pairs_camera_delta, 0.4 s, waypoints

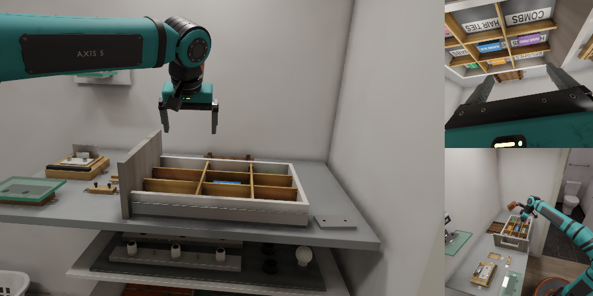R -82 -52 717, -3 71 70, -100 -3 -1, 110. Base. Camera 398, 3 -95 -32

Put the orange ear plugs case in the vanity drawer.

position x=-11 y=+1 z=-11 rotation rx=+2.5 ry=-0.4 rz=-0.1 | base forward=+0 left=+0 turn_left=+0.0
